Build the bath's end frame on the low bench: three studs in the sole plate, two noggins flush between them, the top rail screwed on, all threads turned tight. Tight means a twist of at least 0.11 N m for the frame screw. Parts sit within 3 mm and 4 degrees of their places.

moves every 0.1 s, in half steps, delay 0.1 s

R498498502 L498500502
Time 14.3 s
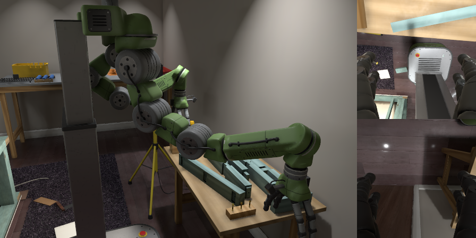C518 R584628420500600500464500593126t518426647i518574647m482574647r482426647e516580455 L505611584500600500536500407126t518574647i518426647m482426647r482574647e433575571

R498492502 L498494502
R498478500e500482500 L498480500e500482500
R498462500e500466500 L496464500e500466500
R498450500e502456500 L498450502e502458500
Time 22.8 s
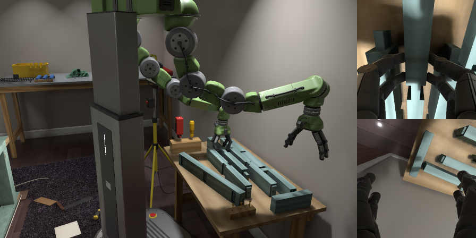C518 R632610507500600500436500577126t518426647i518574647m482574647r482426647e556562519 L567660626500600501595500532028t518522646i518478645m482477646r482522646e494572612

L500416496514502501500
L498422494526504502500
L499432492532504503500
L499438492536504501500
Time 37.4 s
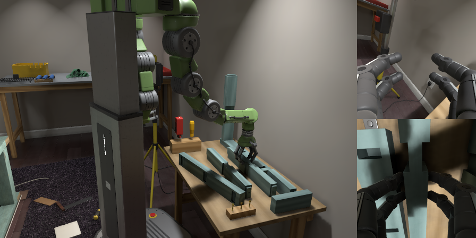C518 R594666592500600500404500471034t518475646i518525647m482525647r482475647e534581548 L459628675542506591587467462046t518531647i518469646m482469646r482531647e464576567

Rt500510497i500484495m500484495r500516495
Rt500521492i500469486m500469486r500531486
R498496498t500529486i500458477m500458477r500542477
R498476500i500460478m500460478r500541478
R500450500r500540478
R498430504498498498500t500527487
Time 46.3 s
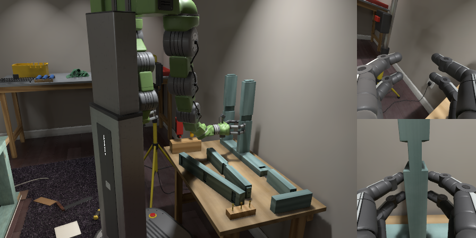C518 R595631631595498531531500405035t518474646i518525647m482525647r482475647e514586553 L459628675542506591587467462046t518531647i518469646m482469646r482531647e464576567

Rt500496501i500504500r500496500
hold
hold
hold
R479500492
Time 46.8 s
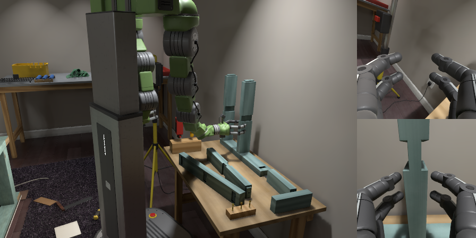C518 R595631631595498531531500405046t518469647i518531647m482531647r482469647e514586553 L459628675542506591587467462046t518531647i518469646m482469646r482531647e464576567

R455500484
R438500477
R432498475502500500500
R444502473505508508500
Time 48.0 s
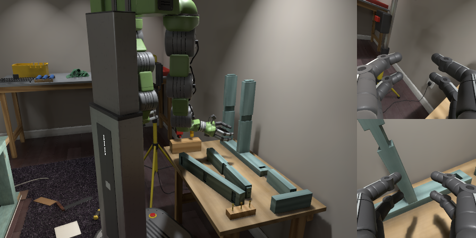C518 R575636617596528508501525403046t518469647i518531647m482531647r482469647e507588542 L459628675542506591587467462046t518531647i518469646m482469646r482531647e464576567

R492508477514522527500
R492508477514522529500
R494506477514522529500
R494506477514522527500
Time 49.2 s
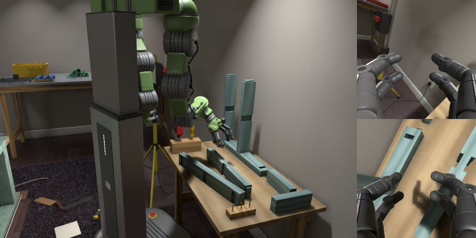C518 R569644601554583487435532431046t518469647i518531647m482531647r482469647e509586537 L459628675542506591587467462046t518531647i518469646m482469646r482531647e464576567

R492508475512522527500
R492508475512522527500
R492506475514522529500
R492506475514520529500
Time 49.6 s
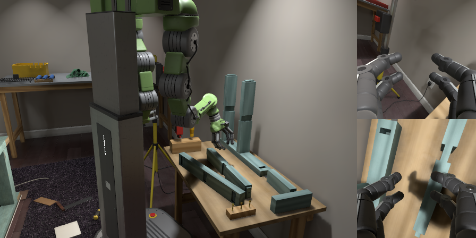C518 R567646596533594489419522446046t518469647i518531647m482531647r482469647e509585535 L459628675542506591587467462046t518531647i518469646m482469646r482531647e464576567

R490508473514520529500
R490508473514522529500
R492508473514522527500
R492518475512520525500
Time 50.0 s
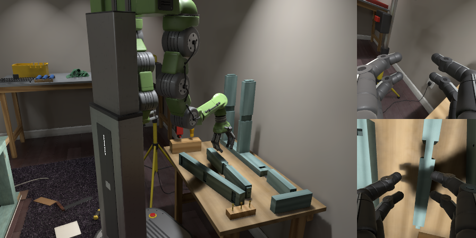C518 R564648590511599496408509461046t518469647i518531647m482531647r482469647e510585533 L459628675542506591587467462046t518531647i518469646m482469646r482531647e464576567

R492528477510516523500
R495534488505510514500
R498534496502504504500
R500520500
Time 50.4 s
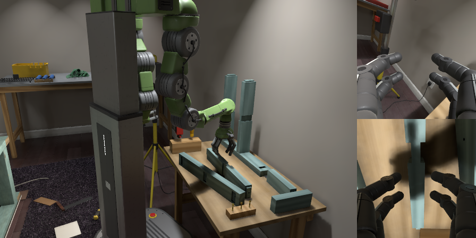C518 R563655588500600500405500469046t518469647i518531647m482531647r482469647e510586532 L459628675542506591587467462046t518531647i518469646m482469646r482531647e464576567

R498506498
hold
hold
R500514500
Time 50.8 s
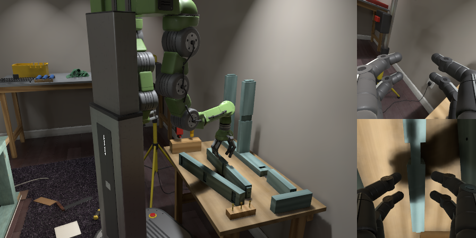C518 R563656587500600500405500469046t518469647i518531647m482531647r482469647e510587532 L459628675542506591587467462046t518531647i518469646m482469646r482531647e464576567

R500532500
R500544500
R498550500
R498550500
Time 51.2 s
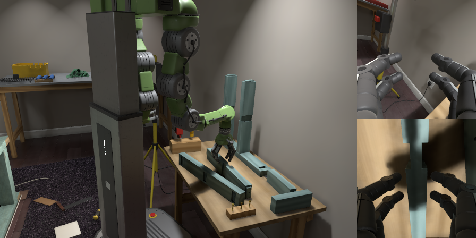C518 R563665587500600500405500469046t518469647i518531647m482531647r482469647e511588533 L459628675542506591587467462046t518531647i518469646m482469646r482531647e464576567

R500542500t500504500i500497500m500497500r500503500
R498526500t500506500i500494500m500495500r500505500
R498512498t500506500m500495500r500505500
Rt500506500i500494500m500495500r500505500
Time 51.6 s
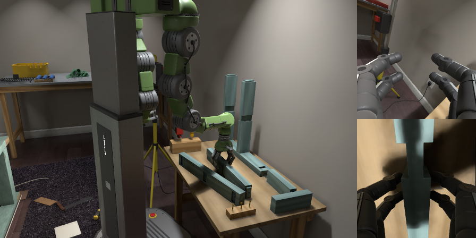C518 R563671587500600500405500469038t518473647i518527647m482528647r482472647e512588534 L459628675542506591587467462046t518531647i518469646m482469646r482531647e464576567

R500500500t500506500i500494500m500495500r500505500
Rt500501500i500494500m500495500r500505500
Ri500499499m500499500r500505500
Rt500508498i500490497m500492498r500508498
Rt500520493i500475490m500476491r500524491
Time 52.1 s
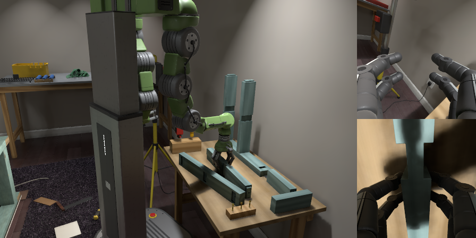C518 R563671587500600500405500469031t518477647i518524647m482524647r482477647e512588534 L459628675542506591587467462046t518531647i518469646m482469646r482531647e464576567

R498496500t500529487i500461481m500462482r500537481
R498478500t500531485i500458477m500459478r500540478
R500454500
R502434500500500498500
R506428500496498494500r500538479
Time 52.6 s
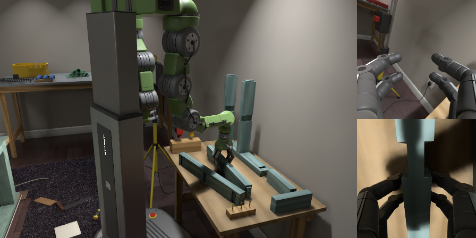C518 R563667587500600500405500469028t518479647i518523647m482523646r482479646e511588533 L459628675542506591587467462046t518531647i518469646m482469646r482531647e464576567

R520438504493492483500
R534456507488488473500
R542472507486486469500
R544480507486486469500
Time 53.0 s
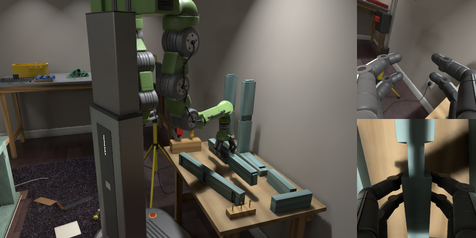C518 R568655588511599497407509464028t518479647i518523647m482523646r482479646e510587533 L459628675542506591587467462046t518531647i518469646m482469646r482531647e464576567

R542482507486486469500
R540480507487486467500
R536478505487484467500
R534476503487484467500
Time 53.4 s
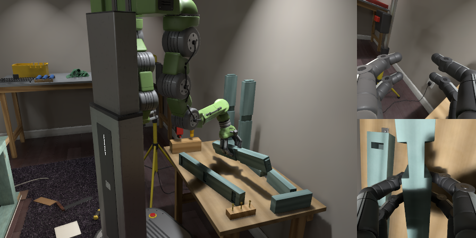C518 R578651589535593490416526453028t518479647i518523647m482523646r482479646e510587534 L459628675542506591587467462046t518531647i518469646m482469646r482531647e464576567

R534474501489484467500
R534472499488484469500
R532468499486484469500
R530466496487484467500
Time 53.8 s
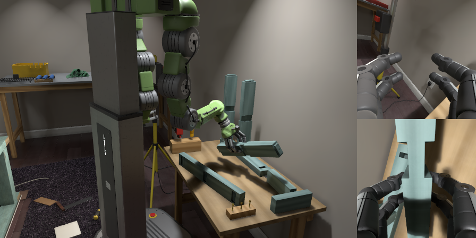C518 R588646589559580488432541439028t518479647i518523647m482523646r482479646e509587533 L459628675542506591587467462046t518531647i518469646m482469646r482531647e464576567

R529464494487484467500
R527460494486482469500
R525458492486482469500
R523456492486482469500
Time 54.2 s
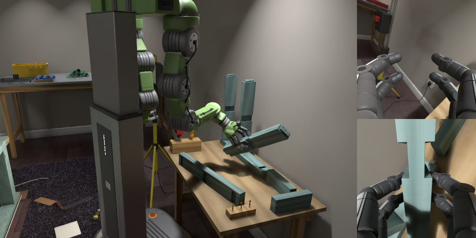C518 R594639589575565489449548429028t518479647i518523647m482523646r482479646e507588530 L459628675542506591587467462046t518531647i518469646m482469646r482531647e464576567

R521454494486484469500
R517452493486484469500
R514452495486484469500
R516454495484484469500
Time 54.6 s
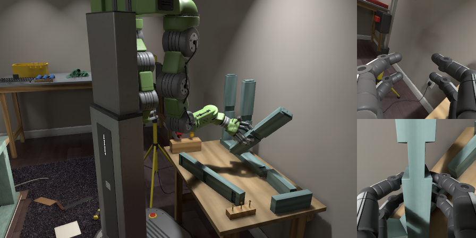C518 R600628587590543495472549418028t518479647i518523647m482523646r482479646e504588525 L459628675542506591587467462046t518531647i518469646m482469646r482531647e464576567

R518456495482484471500
R518460495482482471500
R521466494482480473500
R523474492482480474500
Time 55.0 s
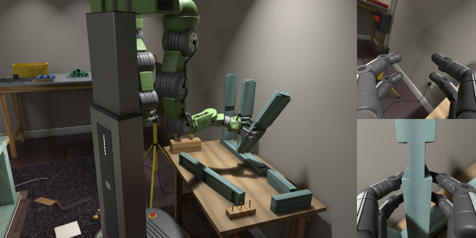C518 R605618587597522504494542410028t518479647i518523647m482523646r482479646e501588522 L459628675542506591587467462046t518531647i518469646m482469646r482531647e464576567

R527478492480480476500
R527482494478480478500
R523482494475480480500
R521482494475480480500
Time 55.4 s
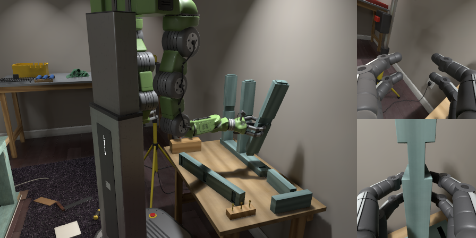C518 R610615586598509515511529405028t518479647i518523647m482523646r482479646e499589521 L459628675542506591587467462046t518531647i518469646m482469646r482531647e464576567

R517486491473480482500
R515490493473482484500
R511512493479488488500
R506532494487494493500
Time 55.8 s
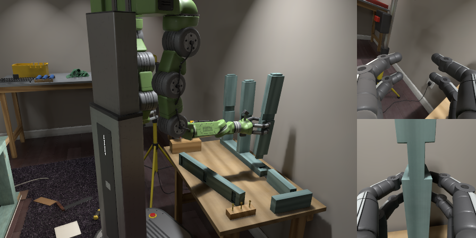C518 R614612585596501528528508404028t518479647i518523647m482523646r482479646e497589521 L459628675542506591587467462046t518531647i518469646m482469646r482531647e464576567

R502538498492498497500
R500530500
R498518500
hold
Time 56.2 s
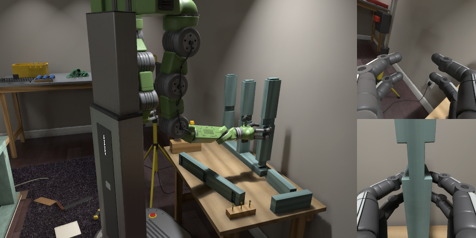C518 R616620584595500531531500405028t518479647i518523647m482523646r482479646e498591522 L459628675542506591587467462046t518531647i518469646m482469646r482531647e464576567

hold
hold
hold
R500496498500500498500
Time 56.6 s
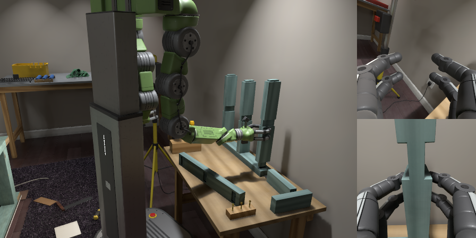C518 R615621584595500531531500405028t518479647i518523647m482523646r482479646e499591522 L459628675542506591587467462046t518531647i518469646m482469646r482531647e464576567

R500500500
R500506500500500498500
R500508502
R500508500
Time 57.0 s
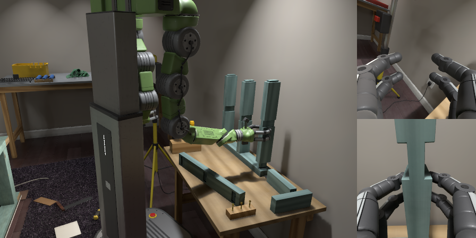C518 R616622585595499531531500405028t518479647i518523647m482523646r482479646e500591523 L459628675542506591587467462046t518531647i518469646m482469646r482531647e464576567

R498508500
R498508500
R498508500
R498508498
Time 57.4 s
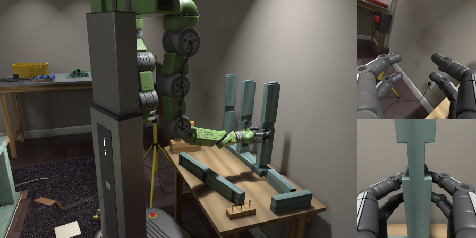C518 R616624585595499531531500405028t518479647i518523647m482523646r482479646e500591524 L459628675542506591587467462046t518531647i518469646m482469646r482531647e464576567

R498508498
R498508500
R498508500
R498508500
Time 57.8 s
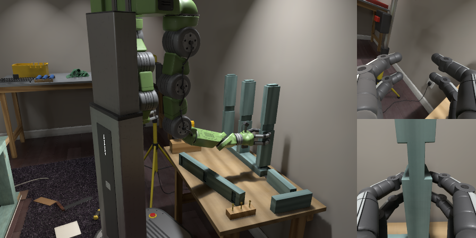C518 R616627585595499531531500405028t518479647i518523647m482523646r482479646e501592524 L459628675542506591587467462046t518531647i518469646m482469646r482531647e464576567

R498508500
R498508500
R498508500
R498508500
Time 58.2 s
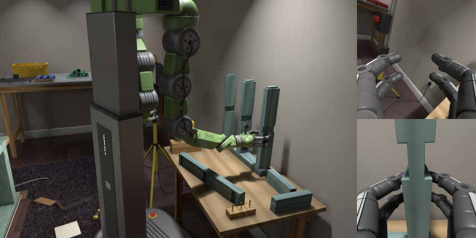C518 R616630585595499531531500405028t518479647i518523647m482523646r482479646e503592525 L459628675542506591587467462046t518531647i518469646m482469646r482531647e464576567

R498506500t500516494i500477491m500478492r500521492
Rt499500500i500499500m500499500r500501500
Rt500499500i500501500m500501500r500499500
Rt500499500i500501500m500501500r500499500
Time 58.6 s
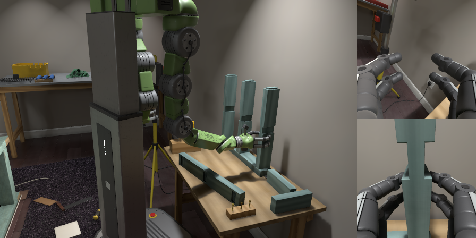C518 R616630585595499531531500405031t518477647i518525647m482525647r482477646e503592526 L459628675542506591587467462046t518531647i518469646m482469646r482531647e464576567

Rt500499500i500501500m500501500r500499500
R500502500t500498500i500502500m500502500r500498500
Rt500492500i500507500m500507500r500493500
Rr500493500
Rt500495500i500503500m500503500r500495500
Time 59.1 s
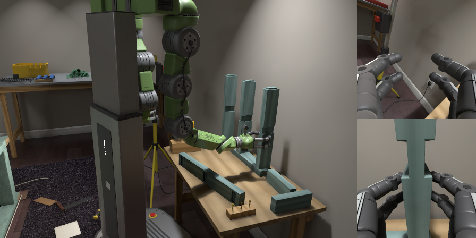C518 R616631585595499531531500405038t518474647i518528647m482528647r482474647e503592526 L459628675542506591587467462046t518531647i518469646m482469646r482531647e464576567

hold
hold
hold
R479500492
R457500485
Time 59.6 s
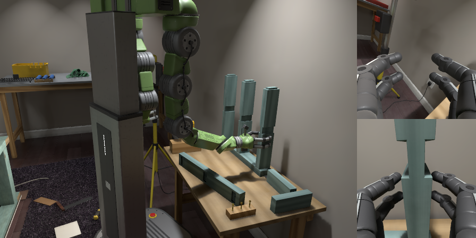C518 R616631585595499531531500405046t518469647i518531647m482531647r482469647e502592525 L459628675542506591587467462046t518531647i518469646m482469646r482531647e464576567

R439500479
R436498475
R447508460504508504500
R468516447509516511500
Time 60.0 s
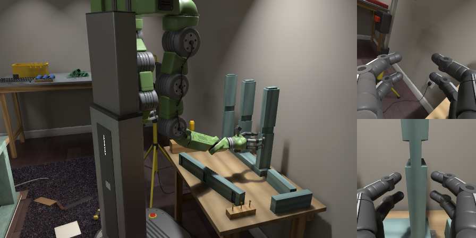C518 R605631580595500531531500405046t518469647i518531647m482531647r482469647e495591519 L459628675542506591587467462046t518531647i518469646m482469646r482531647e464576567

R493522441513522515500
R511526439515526519500
R522526446514528521500
R528526454513528519500
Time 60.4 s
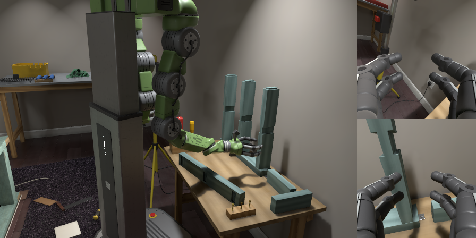C518 R603637566598510515513513402046t518469647i518531647m482531647r482469647e491590516 L459628675542506591587467462046t518531647i518469646m482469646r482531647e464576567

R529524462513528519500
R531522468512528521500
R532522474512528523500
R532520478512528523500
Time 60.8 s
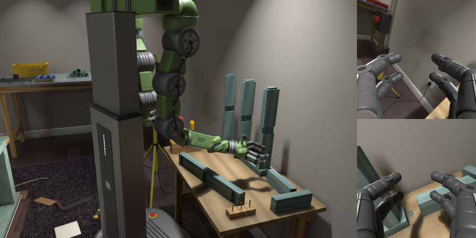C518 R609642558597524496491522403046t518469647i518531647m482531647r482469647e496590520 L459628675542506591587467462046t518531647i518469646m482469646r482531647e464576567

R530516480512528521500
R526514480514528521500
R524514482514526523500
R523512484512526523500
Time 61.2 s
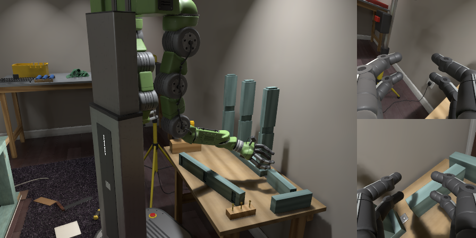C518 R615646553591538482470528409046t518469647i518531647m482531647r482469647e501590524 L459628675542506591587467462046t518531647i518469646m482469646r482531647e464576567

R521510484512526523500
R521506486514526525500
R519506485514524525500
R519504483514524523500
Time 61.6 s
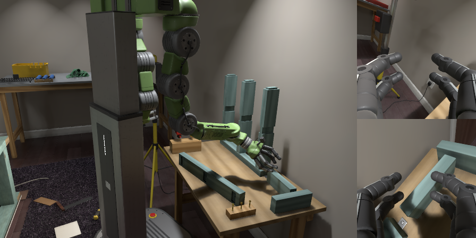C518 R620649549576558469446529421046t518469647i518531647m482531647r482469647e511589531 L459628675542506591587467462046t518531647i518469646m482469646r482531647e464576567

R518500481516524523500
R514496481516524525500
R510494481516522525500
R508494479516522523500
